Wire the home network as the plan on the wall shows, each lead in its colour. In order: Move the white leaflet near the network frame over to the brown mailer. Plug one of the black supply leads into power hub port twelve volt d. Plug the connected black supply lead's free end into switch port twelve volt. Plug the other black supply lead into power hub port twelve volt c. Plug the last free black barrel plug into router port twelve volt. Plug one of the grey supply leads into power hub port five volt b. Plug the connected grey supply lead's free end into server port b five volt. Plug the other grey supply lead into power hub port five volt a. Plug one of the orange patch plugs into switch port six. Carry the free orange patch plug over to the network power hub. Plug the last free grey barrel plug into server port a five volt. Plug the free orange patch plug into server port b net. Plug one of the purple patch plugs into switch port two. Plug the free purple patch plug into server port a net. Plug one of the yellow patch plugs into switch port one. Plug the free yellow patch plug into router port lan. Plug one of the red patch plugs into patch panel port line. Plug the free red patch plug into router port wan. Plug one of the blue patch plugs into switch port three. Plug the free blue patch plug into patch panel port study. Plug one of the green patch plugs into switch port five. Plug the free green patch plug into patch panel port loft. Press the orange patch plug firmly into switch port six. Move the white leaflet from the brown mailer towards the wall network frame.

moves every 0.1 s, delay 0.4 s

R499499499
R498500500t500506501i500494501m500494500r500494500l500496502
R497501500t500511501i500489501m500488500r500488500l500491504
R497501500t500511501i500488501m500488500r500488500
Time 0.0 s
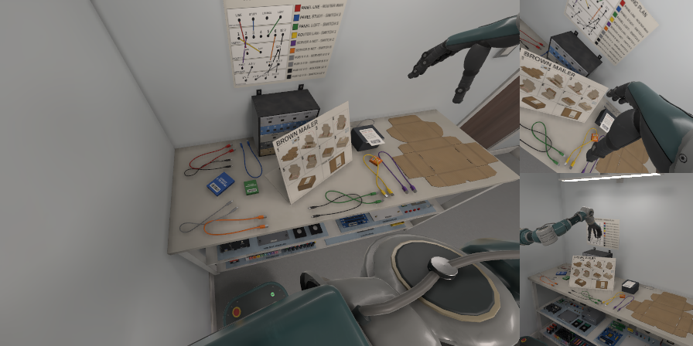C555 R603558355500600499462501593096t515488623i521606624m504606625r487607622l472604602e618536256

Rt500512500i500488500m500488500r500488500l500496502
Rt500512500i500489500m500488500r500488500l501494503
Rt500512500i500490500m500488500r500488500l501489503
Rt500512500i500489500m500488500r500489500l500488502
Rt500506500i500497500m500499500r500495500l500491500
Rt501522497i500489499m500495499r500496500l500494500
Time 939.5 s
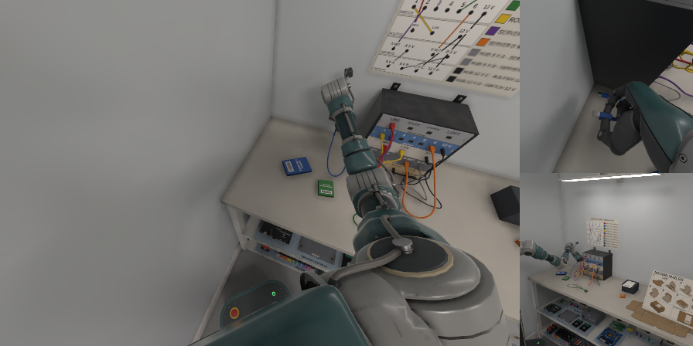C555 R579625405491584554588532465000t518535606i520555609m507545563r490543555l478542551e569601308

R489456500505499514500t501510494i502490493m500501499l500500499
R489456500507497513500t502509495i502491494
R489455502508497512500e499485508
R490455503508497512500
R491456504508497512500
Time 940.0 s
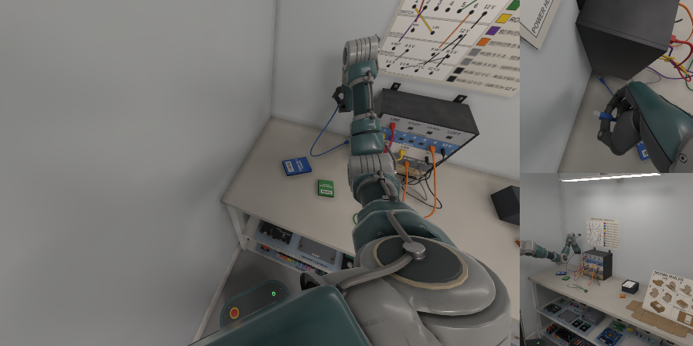C555 R573602404470577557573557462000t518535606i519555609m507545563r490543555l478542551e568593315

R491458504508497513500
R490460504508497512500
R491461504508497511500
R492462504508497511500
R494464503506498511500
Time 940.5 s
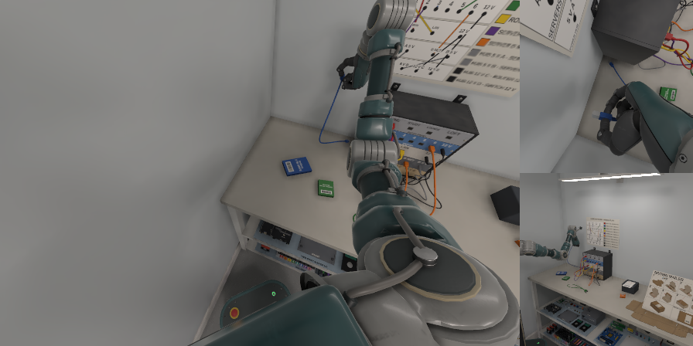C555 R567579407452560564560576474001t518535606i520555609m507546562r490543555l478542550e566586320

R494466503505499511500
R493467502505499511500
R493468502504499511500
R494469502504500511500
R495470502504500510500
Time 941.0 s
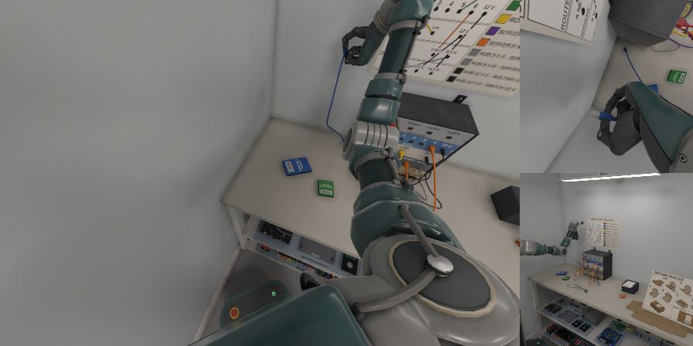C555 R563559410439541568544589487001t518535606i520555609m507546562r490543555l478542550e562577325

R495470502504500510500
R495470502504500510500
R494471502504500510500
R494471501504500510500e500482503
R495471501503500511500
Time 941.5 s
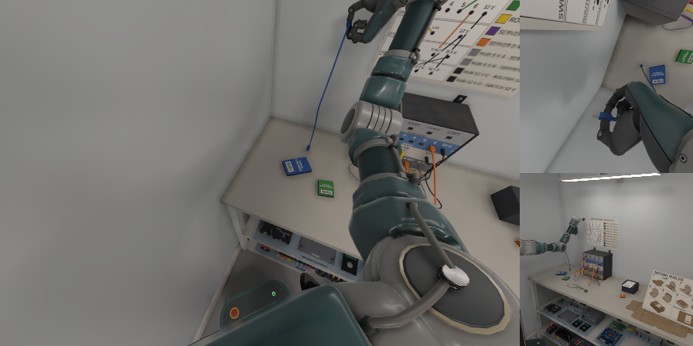C555 R560543412432524569527596494001t518535606i520555609m507546562r490543555l478542550e559568328

R496472501503500510500
R495476501503500509500
R496482501503500506500
R497489499502500504500
R499495498
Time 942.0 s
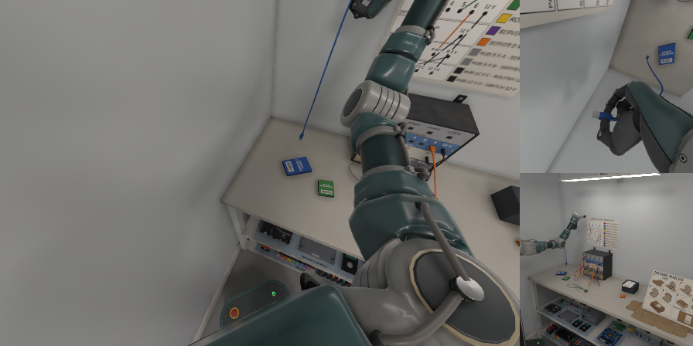C555 R558528414429506570509600499001t518535606i520555609m507546562r490543555l478542550e557558330

hold
hold
hold
hold
R498500497
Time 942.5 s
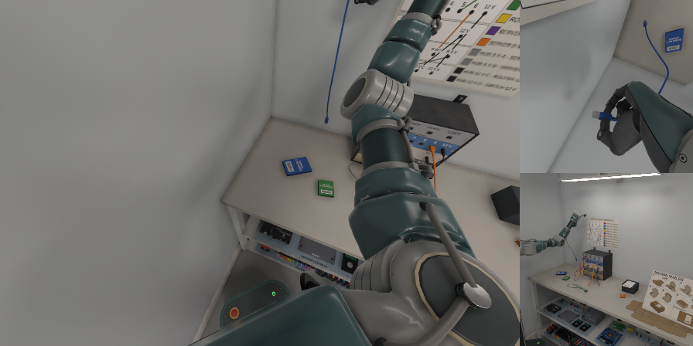C555 R556521415429498570500600503001t518535606i520555609m507546562r490543555l478542550e556553331

hold
hold
hold
hold
hold
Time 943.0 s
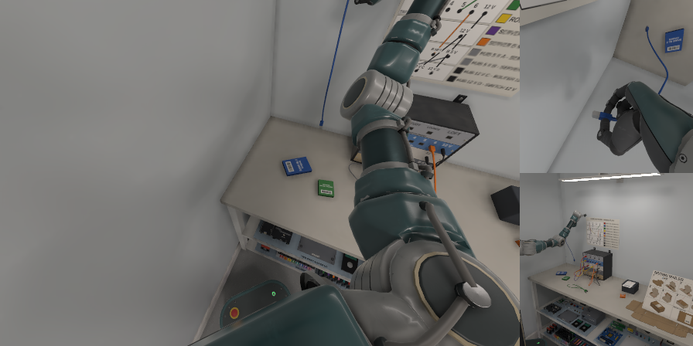C555 R556521414429498570501600503001t518535606i520555609m507546562r490543555l478542550e556554331

hold
hold
hold
hold
hold
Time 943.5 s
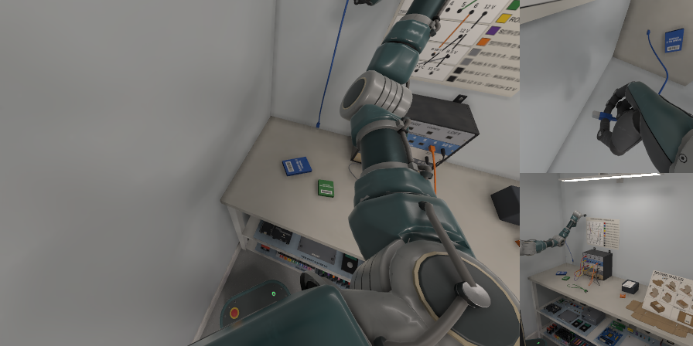C555 R556521414429498570501600503001t518535606i520555609m507546562r490543555l478542550e556554331

hold
hold
hold
hold
hold
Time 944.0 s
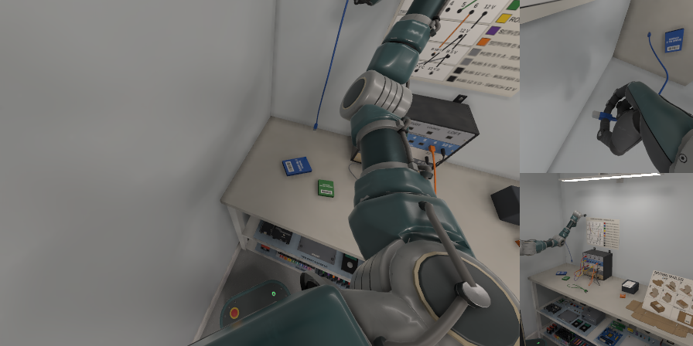C555 R556521414429498570501600503001t518535606i520555609m507546562r490543555l478542550e556554331

hold
hold
hold
hold
hold
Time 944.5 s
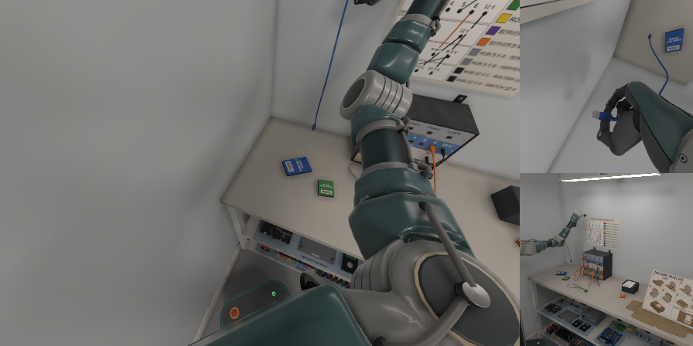C555 R556521414429498570501600503001t518535606i520555609m507546562r490543555l478542550e556554331

hold
hold
Rt503509496m500499501l500500501
hold
hold
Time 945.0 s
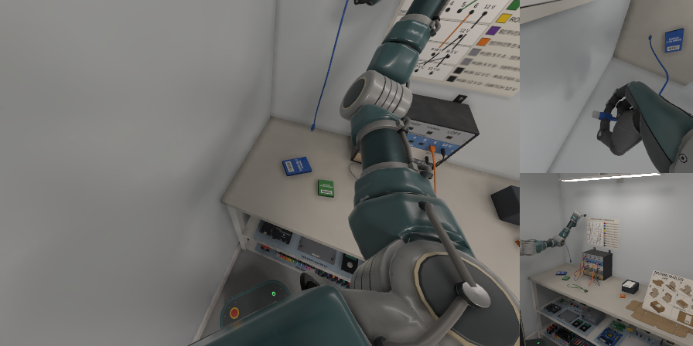C555 R556521414429498570501600503001t518535606i520555609m507546562r490543555l478542550e556554331

hold
hold
hold
hold
hold
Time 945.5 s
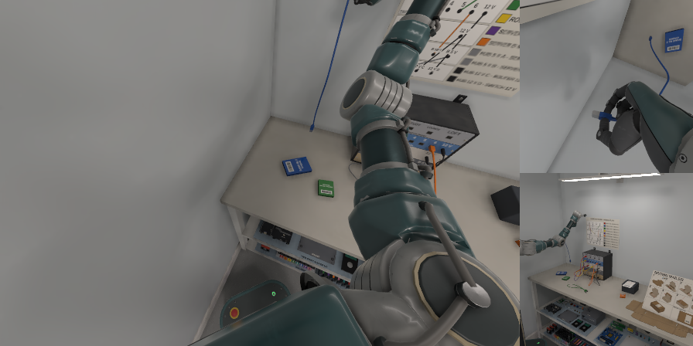C555 R556521414429498570501600503000t519535606i520555608m507545563r490543555l478542551e556554331

hold
hold
hold
hold
hold
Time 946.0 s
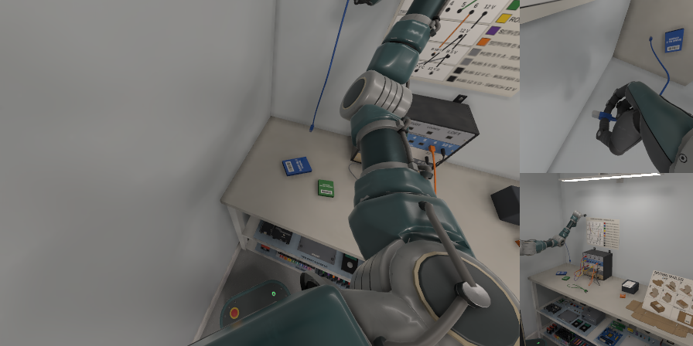C555 R556521414429498570501600503000t520535606i520555608m507545563r490543555l478542551e556554331

hold
hold
hold
hold
R500509496
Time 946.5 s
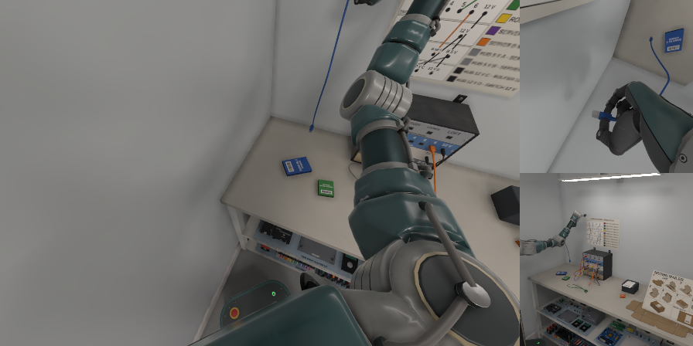C555 R556521414429498570501600503000t520535606i520555608m507545563r490543555l478542551e556554331

R501520495499501500500
R502530494
R502534493499501500500
R502537491499501500500
R503537491499502500500
R503537491t501510495i501490494l501500500
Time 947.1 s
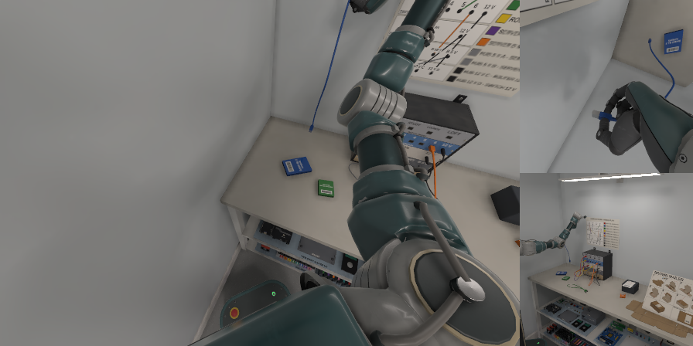C555 R557527414430499571500600502000t520535606i520555608m507545563r490543555l478542551e556558331

R503537490500502500500t501512494i501489493e507535487
R505536486499502500500t501511495i501490494e517538481
R509534480499502500500t501509496i500491495e525538476
R512529471499502500500i499491494e530537471
R514523464500503500500e534535465
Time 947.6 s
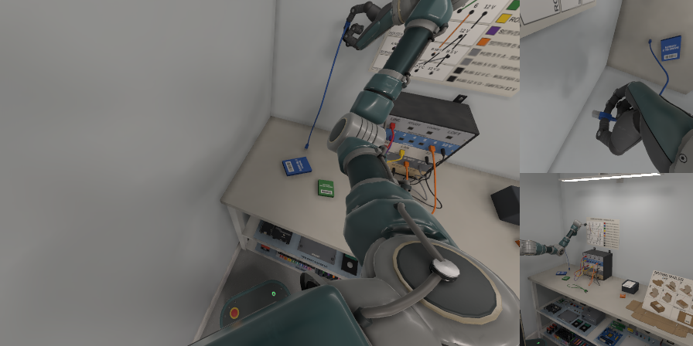C555 R559546410431499573500600501000t520535606i520555608m507545563r490543555l478542551e555575328

R515517459500504500500t501510495e538530461
R516513456500503500500t501512493i502489493e540525457
R517511455500503500500t502514492i503487492e540520455
R517511456500503500500t502515491i502485490e538516452
R516511456500503500500t502517490i500483488e533514452
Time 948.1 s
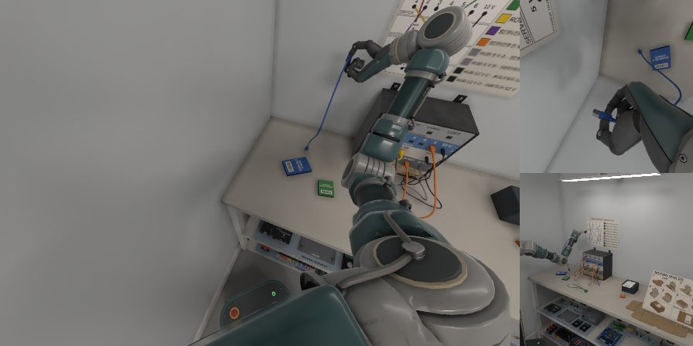C555 R564562397435500576500600500000t519535607i519555609m507545563r490543555l478542551e566595314

R516511456500502500500t503519489i504482488e526513453
R517512457500503500500t502519488i504483488e518513455
R519513459500503500500e514512455
R521515461500503500500e513510454
R524517464e509509457
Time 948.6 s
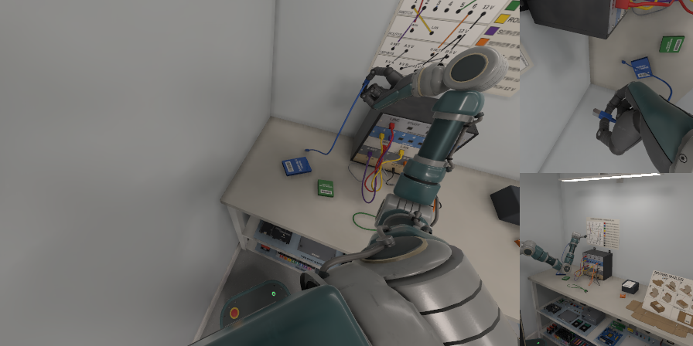C555 R573568376440500580500600500000t520535607i519555609m507545563r490543555l478542551e585606291

R526518468t501517489i503484489e505508461
R527519471t501513493i503488493m500501499e504505462
R528521474t500509495i501491495e504503464
R529521476e506500464
R530521478500500499500e503500470
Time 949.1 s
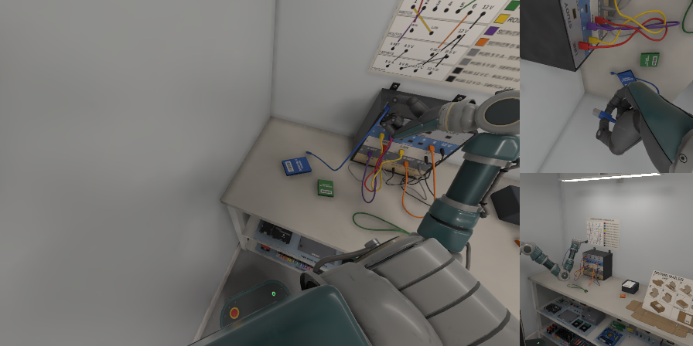C555 R584576356444500583500600500000t520535607i519555609m507545563r490543555l478542551e592612268

R530522480
R529523484
R526524488
R522524496
R519524504
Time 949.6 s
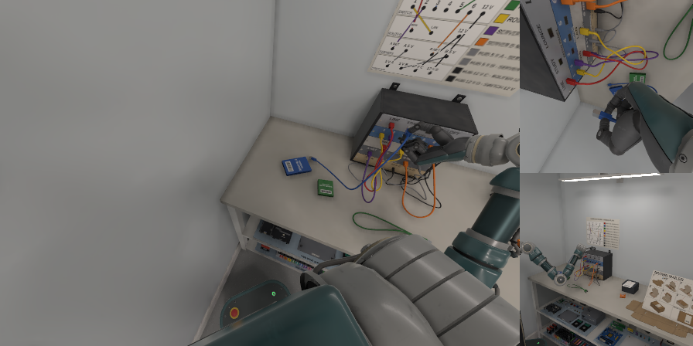C555 R599587344444500583500600500001t519535607i518555609m507546562r490543555l478542551e594613250

R515523510
R512521514
R509520516
R508519516
R505517517
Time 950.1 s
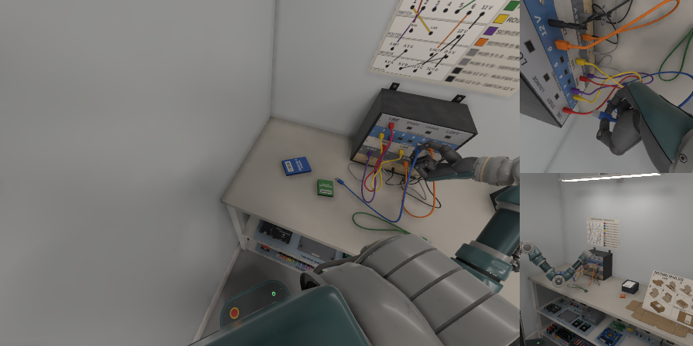C555 R612599342443500582500600500001t519535607i518555609m507546562r490543555l478542551e592615246

R502514517
R499511517
R497509516
R497506513
R497504510
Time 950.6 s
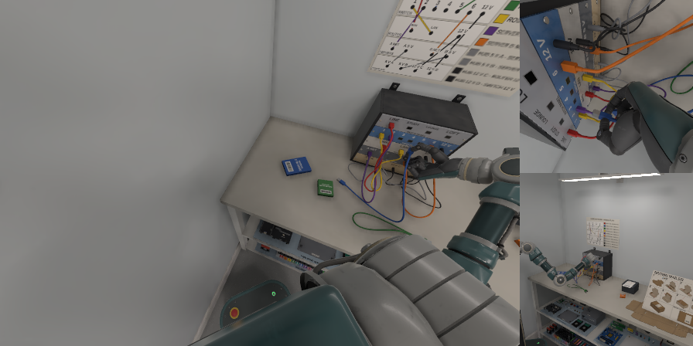C555 R616609350443500582500600500001t519535607i518555609m507546562r490543555l478542551e592614250

R498502505
hold
hold
hold
hold
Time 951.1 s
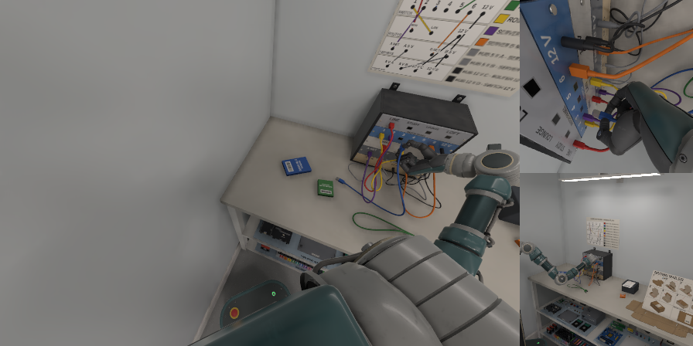C555 R616613357444500583500600500001t519535607i518555609m507546562r490543555l478542551e592614255

hold
R499500500
hold
R499499500
hold
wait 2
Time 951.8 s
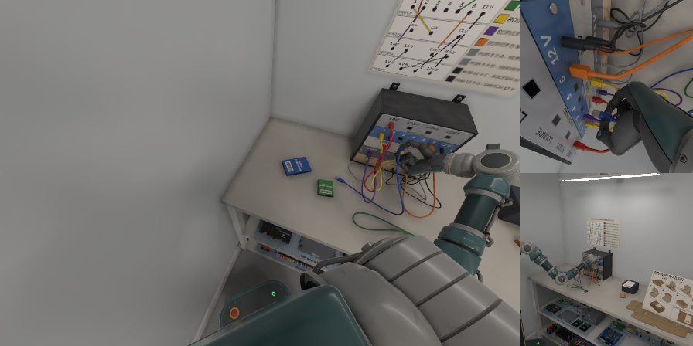C555 R616613357444500583500600500001t519535607i518555609m507546562r490543555l478542551e592614255

hold
hold
Rt499509495i502490494m500499501
hold
hold
hold
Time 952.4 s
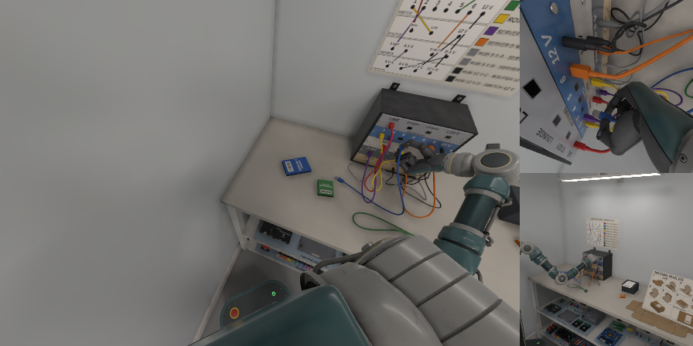C555 R616613357444500583500600500001t519535607i518555609m507546562r490543555l478542551e592614255

hold
hold
hold
R500500504499498500500
R501500508497496500500
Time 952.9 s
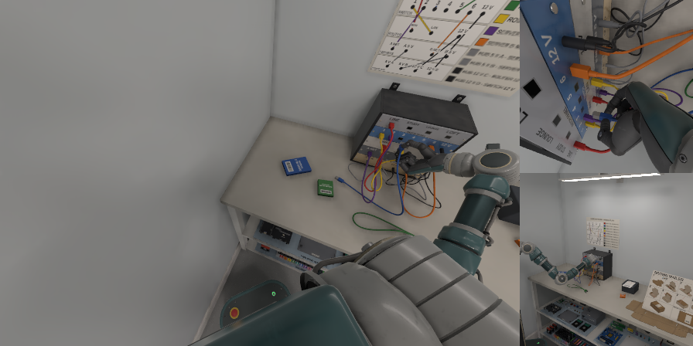C555 R616613357444500583500600500000t517535606i519555609m507545563r490543555l478542551e592614255

R501500510497495500500
R501500509497495499500
hold
hold
R499499499500500500500
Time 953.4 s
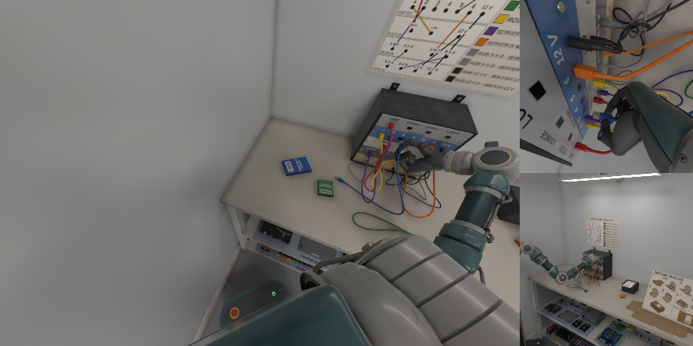C555 R616614359441502581500600498000t517535606i519555609m507545563r490543555l478542551e594612257

hold
hold
R500499499492500498500
R501498498486500497500
R501498499489500497500t501510495i502489494
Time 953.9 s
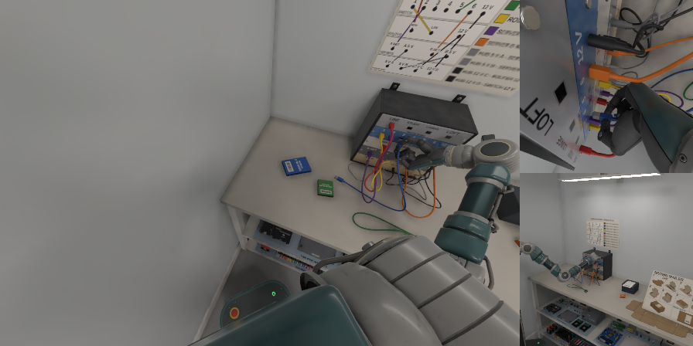C555 R616614361438504578501600496000t517535606i519555609m507545563r490543555l478542551e596609260

R500500499495500499500i502490494
hold
hold
hold
hold
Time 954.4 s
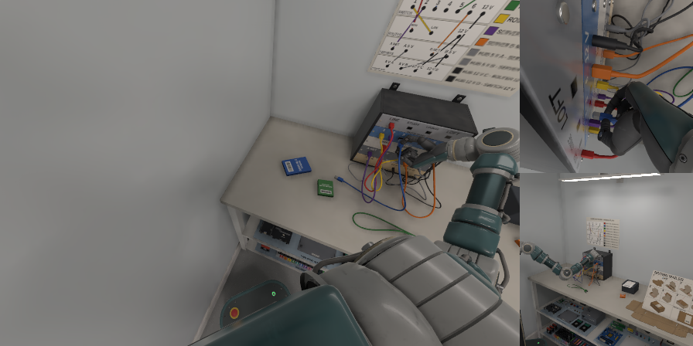C555 R617614361438516577504598482000t517535606i518555609m507545563r490543555l478542551e600605262

R499498501501502501500
R499498502501504502500
R499499503501503502500
R500499503
R501499503
R501499503499500500500
hold
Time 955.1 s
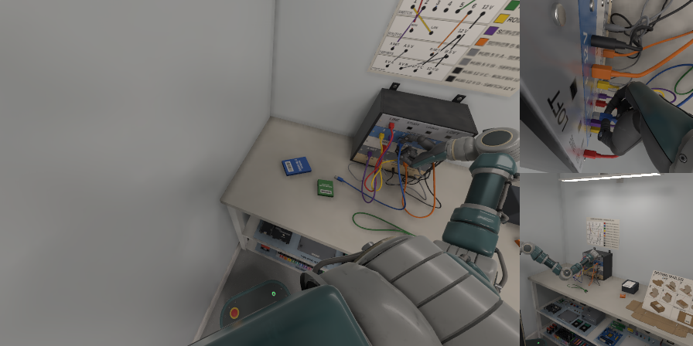C555 R617614362440515579502598482000t517535606i519555609m507545563r490543555l478542551e600605262

R501499501i502489493
Rt502512494i503487492
Rt503514493i502486491
Rt503516491i502485489
Rt503518490i504483488
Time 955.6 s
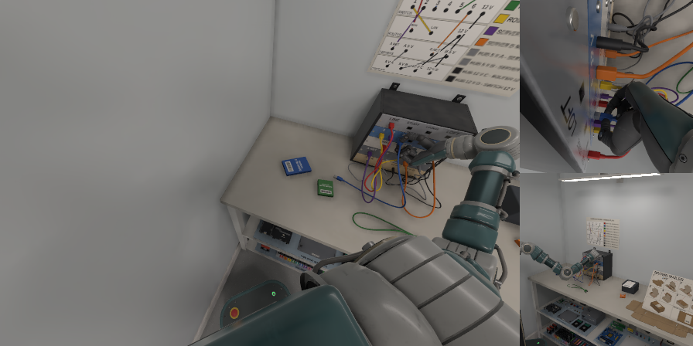C555 R618614363440515579501598482000t517535606i519555609m507545563r490543555l478542551e600604264

Rt504519488i505481486
Rt504523485i505478483
R500498501499500500500t505525483i506476480
R501498502t505526482
R501499503i506475479
R502499503500500499500
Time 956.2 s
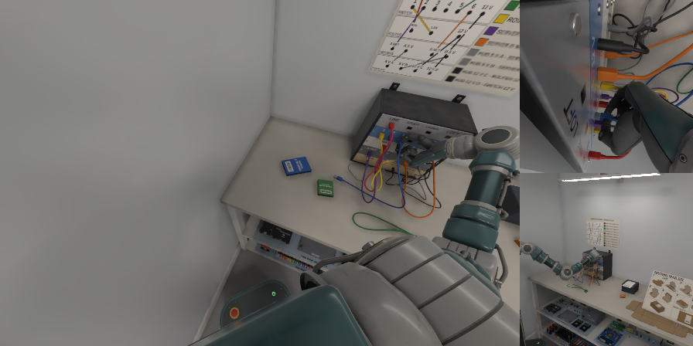C555 R618614363440515579501598482000t516535606i518555609m507545563r490543555l478542551e600604264

R502499504499501499500
R501498504
R500499504499502500500
R499500504
hold
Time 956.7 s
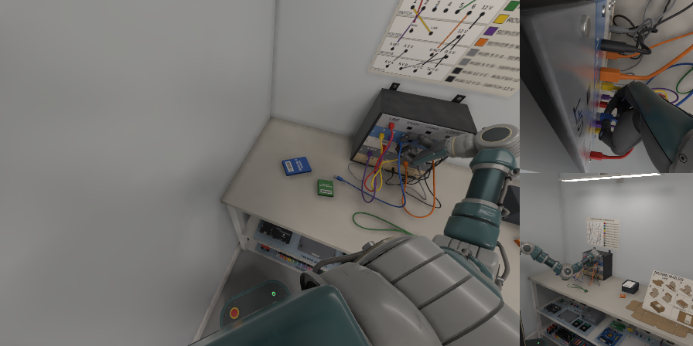C555 R619614364440516578501598480000t516536607i519556610m507545563r490543555l478542551e601603265

hold
R499499500
R498499498
R498499497t505519488i504481485m500500502r500499502l500499501
R497498497t503506497i501495494m500499506r500498506l501498505
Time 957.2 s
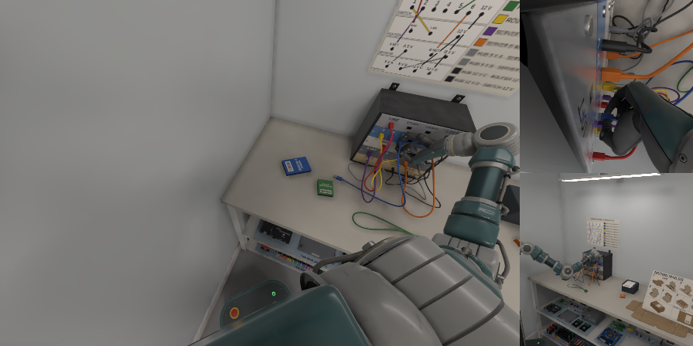C555 R619614365442517579501598479000t515536606i519556610m507545563r490543555l478542551e601603266

R496498495501503499500t502496501i499505498m500497508r500499506l501497506
R495499492502508498500t502495501i499507498m500499508r500498507l501498507
R494500489503511497500t501494501i499507499r500499505
R495499489503510497500t500503499i500497500m499501503l500500503
R497499493502506498500t500505499i501496500
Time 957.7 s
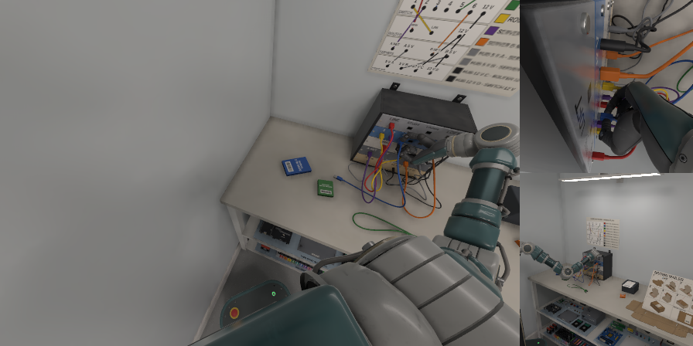C555 R618614364442517580501598479000t516536606i519557609m507544567r490542560l479540554e600603264

R499501498i501495500
R500501502498501501500t500503500i501495500
R501500504496501501500t500501500
R502499504496500501500t500496500i500495500
R502499505497500501500t501507496i501491495m500500499r500500499l500500498
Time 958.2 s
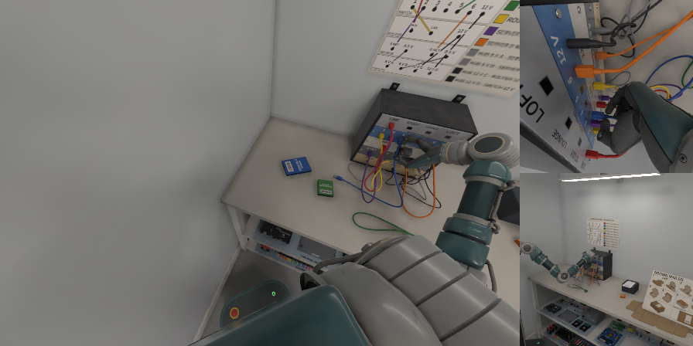C555 R617613361455516588502599483001t518535606i519559608m506543574r490541565l479539560e596610258

R502498505t502517489i503483488m501500497r500500497l501500497
R501497505499500501500t504525483i506478482
R500498506i506477482m500500497r500500497l501501497
R500498508499500500500t504525483m500500497r500500497
R500499508i506476481m500500497l501500498
